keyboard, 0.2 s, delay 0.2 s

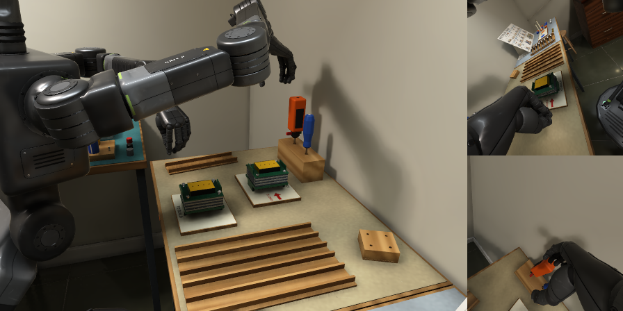R 119 247 1076, 0 100 0, 82 0 58, 66, tips 15 6 124, 21 87 126, 4 88 125, -13 87 122, -27 88 110. L -178 405 915, 0 100 0, -61 0 79, 0, tips 14 -41 125, 21 -51 126, 4 -52 125, -13 -51 122, -27 -53 109. Base. Camera 529, 0 42 91, 100 0 0

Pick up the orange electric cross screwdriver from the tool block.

R> d25 f11 w4 e6 x1
